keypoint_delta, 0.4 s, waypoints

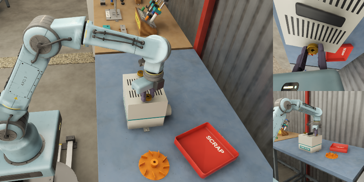R 71 549 574, -1 100 0, 81 1 59, 29. Base. Camera 715, 2 68 73, 100 -3 0

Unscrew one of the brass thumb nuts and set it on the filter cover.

R489500505539500510463499493 B500500500
